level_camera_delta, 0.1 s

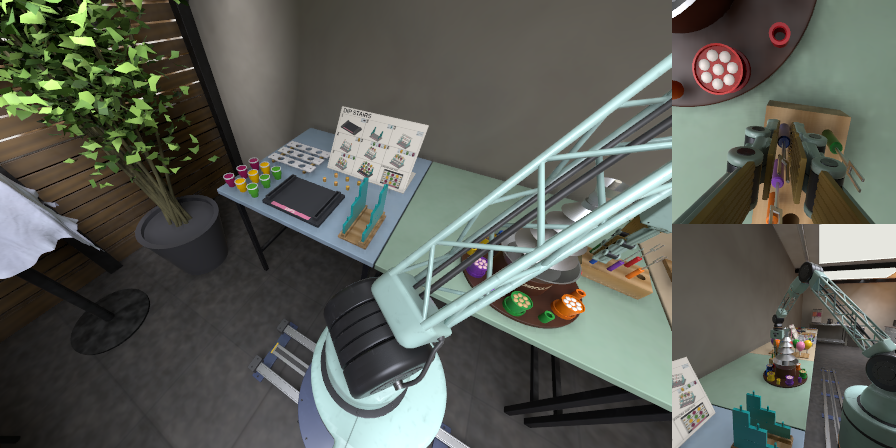R 840 587 421, 0 100 0, 60 0 80, 11. Base. Camera 1443, 0 73 68, 100 0 0

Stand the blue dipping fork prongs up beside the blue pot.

R500474500500500500489
